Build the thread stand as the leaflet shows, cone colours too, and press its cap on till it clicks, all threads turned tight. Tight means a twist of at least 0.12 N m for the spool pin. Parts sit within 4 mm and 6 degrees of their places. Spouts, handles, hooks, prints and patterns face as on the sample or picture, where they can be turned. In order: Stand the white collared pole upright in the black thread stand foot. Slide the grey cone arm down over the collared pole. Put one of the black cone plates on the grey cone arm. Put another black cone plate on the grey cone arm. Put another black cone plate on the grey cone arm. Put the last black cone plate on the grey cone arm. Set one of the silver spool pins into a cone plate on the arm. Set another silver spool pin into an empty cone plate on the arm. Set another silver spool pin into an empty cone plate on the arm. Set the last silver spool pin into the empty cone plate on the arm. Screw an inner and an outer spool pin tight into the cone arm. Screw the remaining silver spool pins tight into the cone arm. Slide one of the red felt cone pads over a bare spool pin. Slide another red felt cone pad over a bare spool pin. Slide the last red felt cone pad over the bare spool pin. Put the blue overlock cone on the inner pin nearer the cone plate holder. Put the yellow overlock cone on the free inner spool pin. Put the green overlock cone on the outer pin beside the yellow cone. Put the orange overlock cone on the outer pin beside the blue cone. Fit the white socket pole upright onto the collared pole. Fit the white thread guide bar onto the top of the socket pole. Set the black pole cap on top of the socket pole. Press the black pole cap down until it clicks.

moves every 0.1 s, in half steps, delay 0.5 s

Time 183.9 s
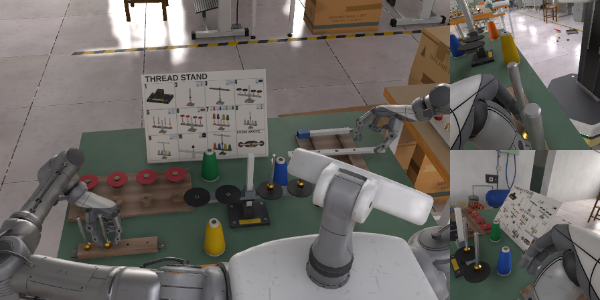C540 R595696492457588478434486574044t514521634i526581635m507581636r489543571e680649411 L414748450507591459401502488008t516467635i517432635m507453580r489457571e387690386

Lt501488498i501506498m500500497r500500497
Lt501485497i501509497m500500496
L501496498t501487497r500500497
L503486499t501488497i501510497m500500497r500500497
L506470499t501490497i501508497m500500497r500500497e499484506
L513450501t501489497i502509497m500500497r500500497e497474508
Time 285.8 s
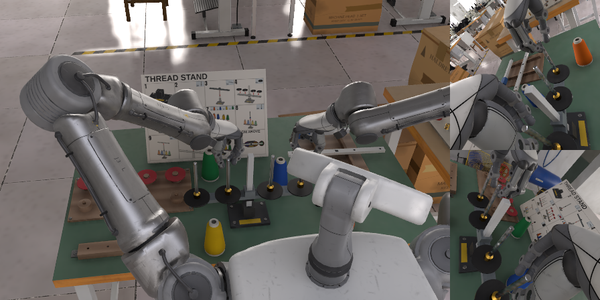C540 R552701485501600500413501550017t516534634i526567635m507567635r489543571e647619436 L498700479499600500426499433017t516466634i526433635m507433635r489457571e431599408

R506500499498430499500 L505496496503432499500
R501500498500408500500 L504498498501408498500
R497498501499394502500e443560566 L503500499500396500500e588468547
R497500501498390499500 L503500499502392501500
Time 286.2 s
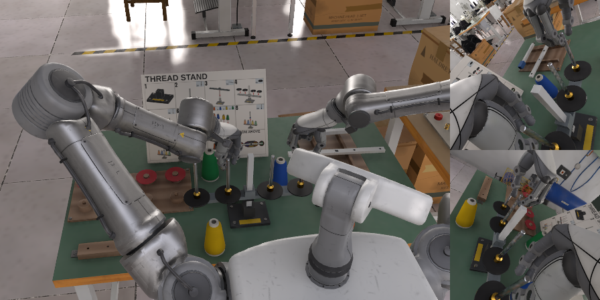C540 R551701485501600500402501521017t516534634i526567635m507567635r489543571e649626439 L497700479499600500450499413017t516466634i526433635m507433635r489457571e423608409

R498500499498390499500e409540564 L503498499501390503500e629458542
R498500499499390497500 L502498497501390503500
R497498501499390497500e397520549 L502496497501390503500e626482536
R496498500499394497500e399506538 L502498497499394502500
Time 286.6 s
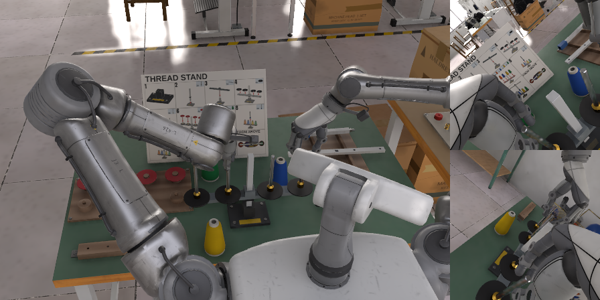C540 R551701486500600501409501459017t516534634i526567635m507567635r489543571e644640450 L498700478500600500510500401017t516466634i526433635m507433635r489457571e431606416

R496498500500430496500 L502500497499432502500
L502500497499474502500
hold
hold
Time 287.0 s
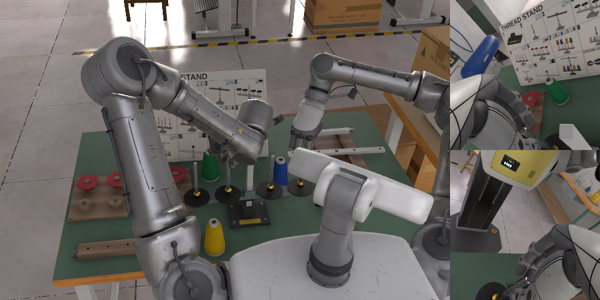C540 R551701486499600500467500405017t516534634i526567635m507567635r489543571e626647461 L498700479500600501580501439017t516466634i526433635m507433635r489457571e456599423

R499498494501502498500i500499500m500499500 L499498497500504500500t500498500i500501500m500502500
R497498493501506498500t501504500i500495500m500496500 L498498499498506499500t501495500i500505500m500505500
R497498493501508498500m500496500 L497498498498506499500t501495500m500505500
R498498496500506500500t501504500i500495500m500495500 L499498497500506500500t501495500i500505500m500505500
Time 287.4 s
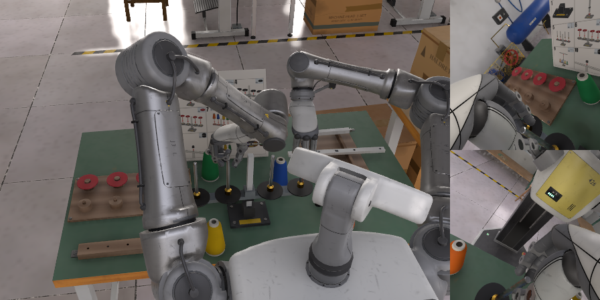C540 R551701486500600500498500400017t516534634i526567635m507567635r489543571e618647464 L499700479499600500594501466017t516466634i526433635m507433635r489457571e465599426

R499498497500506500500t501503500i500495500m500495500 L499500497500508500500t501495500i500505500m500505500
R501498498500508500500t501504500i500495500m500495500 L499498497500508500500t501495500i500505500m500505500
R499498497500508500500i500494500m500495500 L499498497500506500500t500500499i500505500m500501500
R499498497500506500500t500501500i500499500m500499500 L499500497500506500500t500497499i499501500m500502499
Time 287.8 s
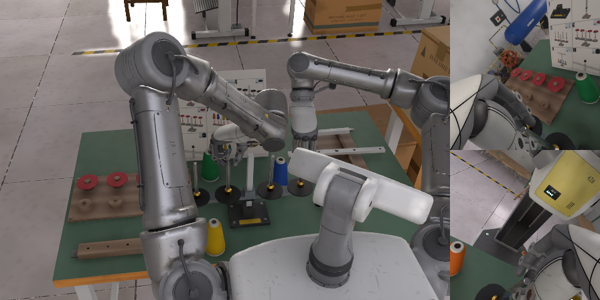C540 R551701485501600500494500400010t516537634i526563635m507564635r489543571e619646463 L499700479500600500593500463009t516462635i526437635m507437636r489457571e464599425

R501500498500508500500t500505498i499498498m499498498r500501498 L499500497500508500500t501492497i499502498m500504497r500500498
R501500498500516500500t501507497r500500497 L499498497501516498500t501488496i499502498m499505497r500500497
R501498498502554501500t500507498i499498499m499497498r500500497e537488485 L498498499501554498500t501491498m499504498r500500497
R500498496503594499500t500506498i499497499r500500497 L497498498500594500500t500493498r500500497e407508475
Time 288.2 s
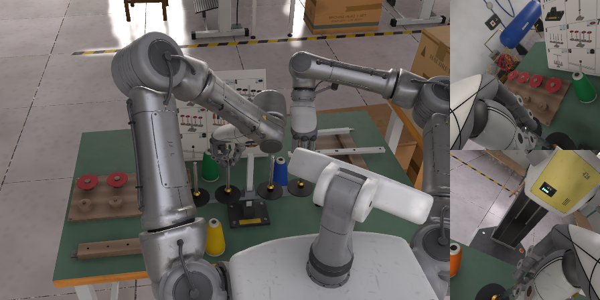C540 R550701485501600500489500401003t517540634i526558636m507559636r489543571e620646463 L499700479499600500591500458002t517460635i526442636m507440636r489457571e463599425

R501496494503614499500t500506498m500496498r500500497 L495498492500614500500t500492498i499503499m500505498r500500497
R500496496502618501500t500507498i499496499r500500497e592468442 L495498492499618497500t501491497i499504499r500500497e365540464
R501498498502620504500t500508497m500495498r500500497 L496498495499620497500t501490497r500500497e369548457
R502498497503618502500t500508498r500501497 L495500497499616497500t501490496r500499497
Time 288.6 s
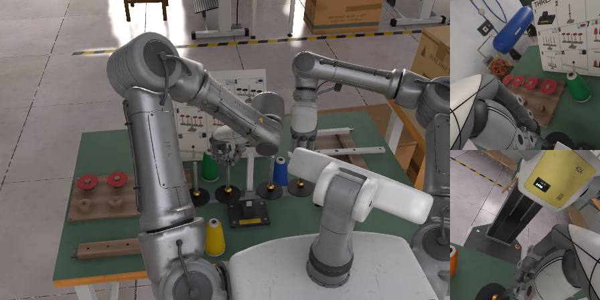C540 R551701485501600500470500405001t517542633i525557635m506559635r489543569e624645461 L499700479500600500581500441000t517457634i525442635m506441635r489457568e457599424

R500498496503604502500t500509497m500494498r500501497e541436438 L495500497499604497500t501490496r500499497e422534463
R500498496502590504500t500508497r500501497 L496500500499590497500t501491496
R500498496502580504500t500508497i499496498e496428457 L496500500499580497500t501491497r500499498e504480482
R499498494502562501500t500508497m500493497r500501499 L497500501499564497500e545450488
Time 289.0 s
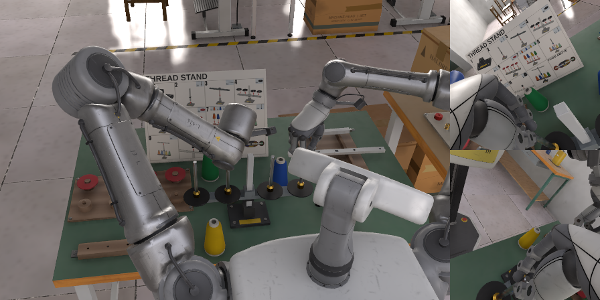C540 R551701485502600500408502461000t517542633i525556635m506559635r489543565e643637449 L498700478499600499508499400000t517457634i525442635m506441635r489457565e432605415

R500496493502544501500t500508497r499502499 L498498503501544498500e549458497
R500498496502538501500t500509497i499496499e506506499 L500496504503536499500t501491497m500505498r500498499e499508509
R499498497502538501500t500508497 L500498500500536500500
R498498499502538501500t500508498 L498498496500538500500t500493498
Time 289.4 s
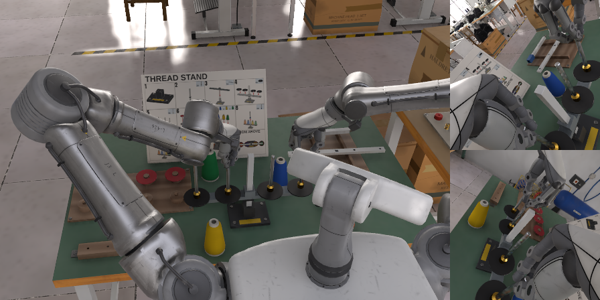C540 R551701485501600500405502530000t517542633i525556635m507559635r489545561e648622438 L498701478499600499442498419000t518456633i526442635m506441635r489455562e423607409

R498498496502538501500t500509498 L499498494500540500500t500494498i499503499m500504498
R498498496500556500500t500509497i499497499 L499500497499558502500t500494498
R499498497500580500500 L500498500499580502500t500493498m500505498e471602555
R498498499500596500500 L499498502498596499500t501492497i499504498
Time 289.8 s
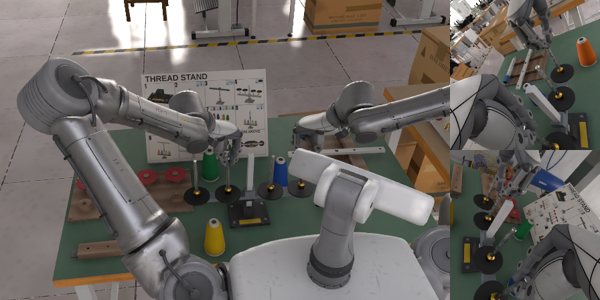C540 R551701484501600500419501558000t517542633i525556635m507559635r489547560e648620436 L498700479500600500420500440000t518456633i526442635m506441635r489453560e424606409

R497498498501606498500e409470540 L499498502498608499500t501491497i499505498e527580578
R495498497501614498500 L500498500498616499500t501491497m500506497
R497498498501620498500e367456536 L503498499497620501500t501491497e576552587
R497498498501620498500 L503498499497620501500t501491497
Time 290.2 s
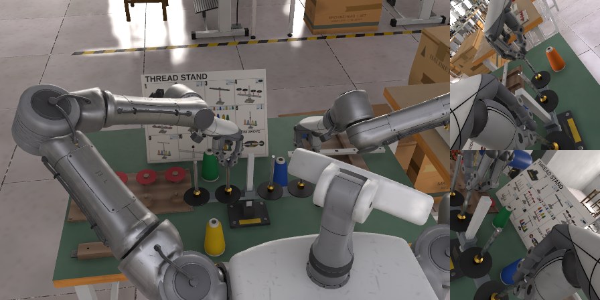C540 R551701484501600500451501587000t517542634i525556635m507559635r488547560e646622439 L497700479498600500402498480000t518456634i526441635m506441635r489453560e415624416

R498498496501618498500e371472522 L504498500499618502500e594530572
R499496494499600497500 L504498500500600504500e588506552
R499498494499556497500 L503498499500556504500
hold
